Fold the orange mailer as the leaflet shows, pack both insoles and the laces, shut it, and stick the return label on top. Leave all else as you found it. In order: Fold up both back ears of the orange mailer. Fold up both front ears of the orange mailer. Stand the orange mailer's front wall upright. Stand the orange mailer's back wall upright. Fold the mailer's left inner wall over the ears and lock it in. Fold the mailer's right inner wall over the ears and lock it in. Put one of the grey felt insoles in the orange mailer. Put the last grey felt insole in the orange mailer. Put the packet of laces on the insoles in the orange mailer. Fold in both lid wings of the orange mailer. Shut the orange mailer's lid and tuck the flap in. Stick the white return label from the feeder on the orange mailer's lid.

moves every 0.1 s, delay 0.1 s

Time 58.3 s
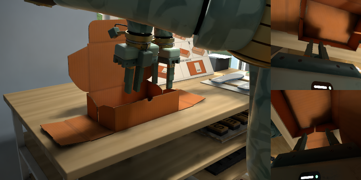C518 R520564454499600500437499578061e590516475 L492556410488599512578502562018e465490341

L440507474496499497500
L440512478496500497500
L440516481496500497500
L440518483496500497500
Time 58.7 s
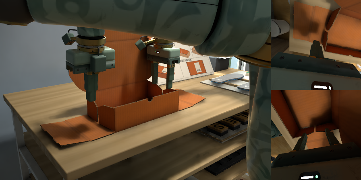C518 R520564453499600500437499578060e590516475 L463559397494600505578501562000e463497322

L442517483497500497500
L452514486497500498500
L464510490498500499500
L481505495
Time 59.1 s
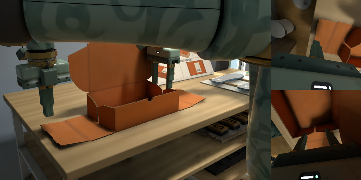C518 R520564453500600501437499578060e590516475 L442566391499600501578500562000e463501321

L494502499
hold
hold
hold
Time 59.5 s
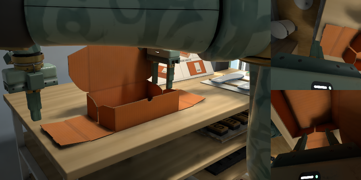C518 R520564453499600500437499578060e590516475 L437567389500600500578500562000e462502322

L500500500
hold
L500501500
hold
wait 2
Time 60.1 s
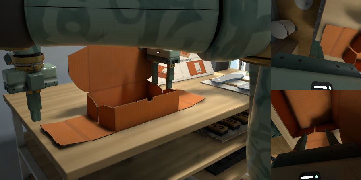C518 R520564453499600500437499578060e590516475 L437567389499600500578500562000e462502322

L502515500
L505529500
L505531500
L504524500
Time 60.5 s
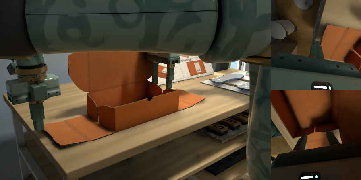C518 R520564453500600500437499578060e590516475 L438576389500600500578500562000e462505323

L505513501
L506503503500499499500
L505496503502499497500
L503491503504500495500
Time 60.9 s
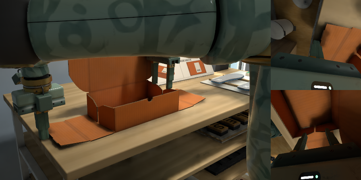C518 R520564453499600500437499578060e590516475 L440580390501600500578499563000e462508324

L502488502506500492500
L503487503509500489500
L506487505511500487500
L508488507511500486500
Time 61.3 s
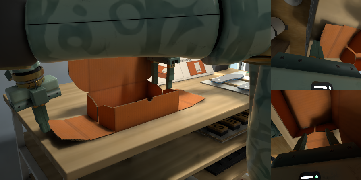C518 R520564453499600501437499578060e590516475 L442575391514598512576482562000e463507321

L511489509512500485500
L513490511514500483500
L515491513514500483500
L517491513513500483520
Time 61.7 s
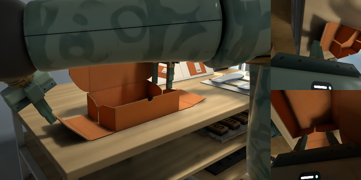C518 R520564453500600500437499578060e590516475 L447570396539586532567449554000e463511318

L517491513512500484500
L516492513512500485531
L518494515512500484500e503519502
L522496518512500484505e504527504
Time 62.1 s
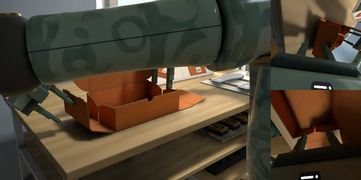C518 R520564453499600501437499578062e590516475 L453566401556570545554428543045e463514318

L528497522508500490500e505526503
L532497524502500497505e504519503
R501506499 L531496523497500503500e502507505
L527497521494500508500
